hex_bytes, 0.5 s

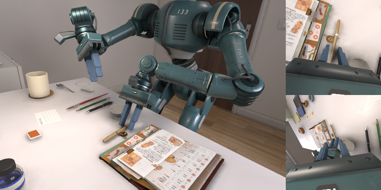R -140 178 563, 31 81 -49, -55 58 60, 34. L -34 324 517, -31 85 -43, -81 0 58, 27. Camera 341, 2 39 92, 100 -6 0

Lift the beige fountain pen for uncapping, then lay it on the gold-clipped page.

800800800800800800B107FF7FE8057FE7E57FCFFF
